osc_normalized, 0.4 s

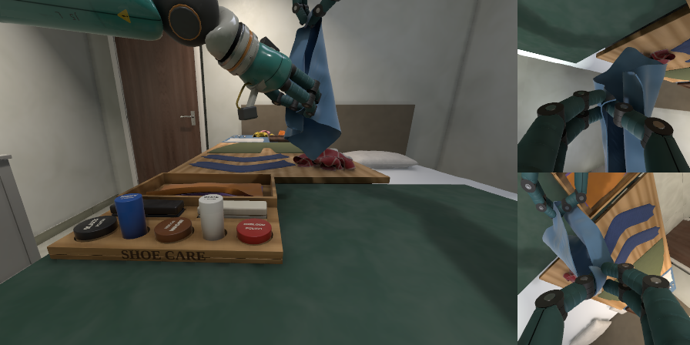R 639 -99 1181, 48 15 -87, 51 76 41, 0, tips 0 -8 145, 12 5 145, -12 6 145. L 585 -90 1010, 53 -74 -42, 81 59 -1, 0, tips 0 9 145, 12 -6 145, -12 -6 145. Base. Head 0 15. Camera 193 0 986, 97 0 -26, 0 -100 0

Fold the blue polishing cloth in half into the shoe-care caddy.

[-0.006, -0.002, -0.002, 0.079, 0.029, -0.156, 1.00, 0.000, 0.000, 0.000, 0.000, 0.000, 0.000, 0.000, 0.000, 0.000, 0.000, 0.028, 0.006, 0.014, 0.013, -0.014, 1.00, 0.000, 0.000, 0.000, 0.000, 0.000, 0.000, 0.000, 0.000, 0.000, 0.000, 0.000, 0.000, 0.000, 0.000]
